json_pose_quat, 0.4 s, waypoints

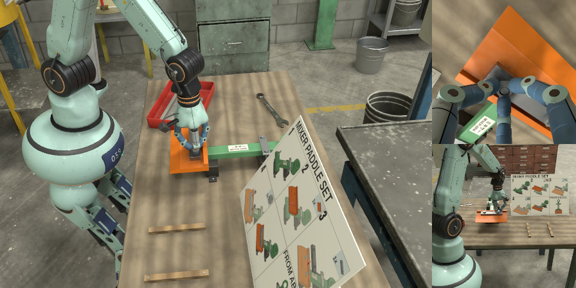R 392 -100 123, 1 0 -100, -47 88 0, 14, tips 0 -14 146, 13 8 146, -14 8 146. Base. Camera 683 -879 783, -22 75 -62, 97 24 -4
{"arm": {"position": [0.392, -0.100, 0.123], "rotation": [0.004, -0.241, 0.970, 0.001], "gripper": 0.014, "thumb": [0.000, -0.014, 0.146], "index": [0.013, 0.008, 0.146], "middle": [-0.014, 0.008, 0.146]}, "base": [0.000, 0.000, 0.000]}

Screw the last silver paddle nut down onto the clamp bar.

{"arm": {"rotation": [0.001, -0.032, 0.999, 0.003], "gripper": 0.000, "thumb": [0.000, -0.002, 0.141], "index": [0.000, 0.000, 0.139], "middle": [-0.001, 0.000, 0.139]}}
